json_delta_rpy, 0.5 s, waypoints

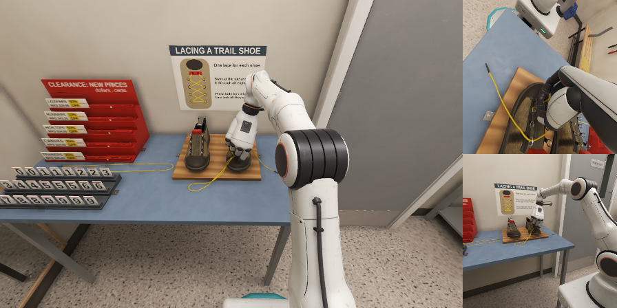R 664 125 80, 39 15 -91, -91 25 -34, 0, tips 24 58 155, 27 75 157, 9 63 90, -15 61 80, -32 59 73. Base. Camera 28 159 587, 78 1 -63, 2 -100 0

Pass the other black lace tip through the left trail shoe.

{"arm": {"position": {"x": 0.0, "y": -2.7, "z": -0.9}, "rotation": {"roll": -0.1, "pitch": 0.0, "yaw": -0.1}, "grip": 0.05, "thumb": {"thumb_x": 1.6, "thumb_y": -13.5, "thumb_z": -0.4}, "index": {"index_x": -2.0, "index_y": 10.9, "index_z": -0.3}, "middle": {"middle_x": -0.6, "middle_y": -1.4, "middle_z": 15.0}, "ring": {"ring_x": 0.3, "ring_y": -3.7, "ring_z": 12.9}, "little": {"little_x": 1.9, "little_y": -3.9, "little_z": 12.0}}, "base": {"forward": 0.0, "left": -0.1, "turn_left": 0.0}}
